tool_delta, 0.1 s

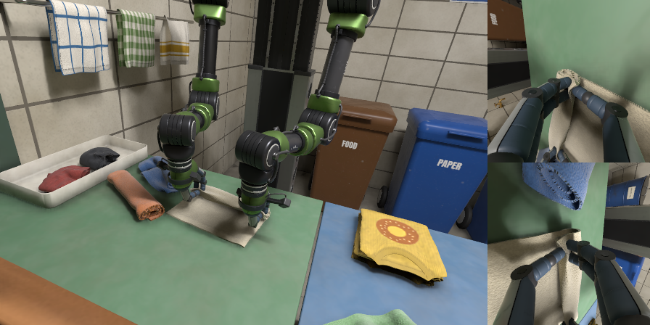R -102 435 716, 25 74 63, 27 -67 69, 1, tips 0 -14 145, 12 4 147, -12 5 147. L 82 437 625, 24 75 61, -28 66 -70, 1, tips 0 14 144, 12 -4 147, -12 -4 147. Base. Camera 1273, 4 43 90, 100 -8 0

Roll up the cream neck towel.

R501500502500500500499t500512495i500491496m500491496 L501500500500500500499t500490497i500511495m500509496 B500500500
